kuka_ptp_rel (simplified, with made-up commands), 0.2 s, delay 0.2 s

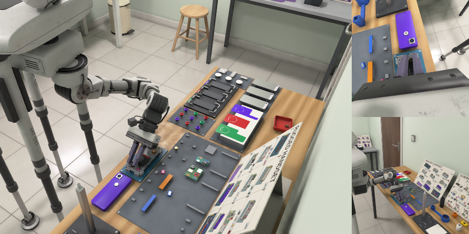R joints -76 62 81 138 74 81 38, 531 -109 41, -12 -70 -71, -99 17 0, 14. Torso joints 491. Base. Camera 918 -726 870, -26 71 -65, 93 37 3

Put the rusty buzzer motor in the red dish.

PTP_REL {A1 0.24, A2 0.09, A3 0.11, A4 -0.27, A5 -0.01, A6 0.13, A7 0.11}
